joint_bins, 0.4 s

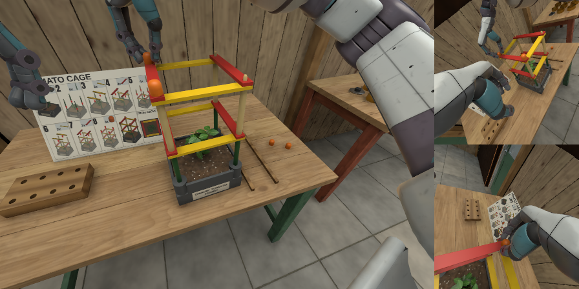R joints 135 51 -68 110 92 -83 23, 701 -137 379, -3 -2 -100, 79 61 -3, 16, tips 21 37 153, 34 73 155, 9 73 154. L joints 136 52 -58 131 98 -86 39, 519 77 395, 0 0 -100, -71 70 0, 42, tips 21 -27 153, 33 -89 154, 9 -89 154. Torso joints 280. Base. Head -32 43. Camera 248 -44 494, 62 -39 -68, -53 -85 0

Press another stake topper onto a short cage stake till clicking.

128 128 128 128 128 128 128 69 128 121 128 128 137 128 128 136 128 128 128 128 128 128 128 128 89 128 128 128 128 128 128 128 128 128 128 128 128 128 128 128
